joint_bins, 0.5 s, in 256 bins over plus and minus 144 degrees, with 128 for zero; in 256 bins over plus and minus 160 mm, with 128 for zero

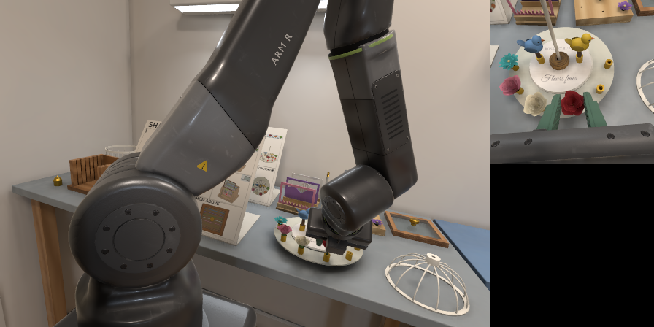R joints 56 36 115 88 34 45, 370 -241 871, 68 0 -73, 0 -100 0, 32. Torso joints 449. Base. Camera -157 -173 1162, 93 26 -25, 29 -95 9

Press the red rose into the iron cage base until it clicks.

129 131 128 132 129 122 62 128 128 128 128
